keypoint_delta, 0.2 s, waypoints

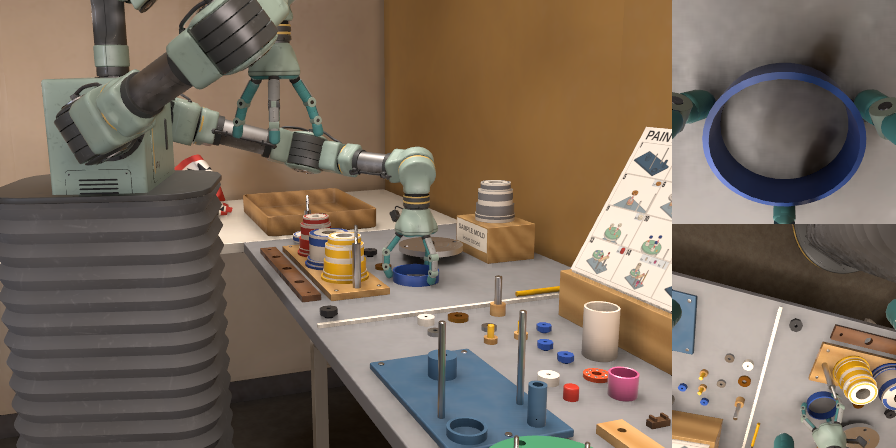R -104 103 1243, 0 100 0, -4 0 100, 142, tips 0 -82 147, 71 41 147, -71 41 147. L 172 453 1568, 0 100 0, 54 0 84, 102, tips 0 60 146, 51 -29 146, -51 -29 146. Base. Camera 473, 0 21 98, 100 2 0

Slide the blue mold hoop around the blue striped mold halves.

R500500500i500500500 L500500500491500486509500514t500492500i488507500m513507500 B500500500
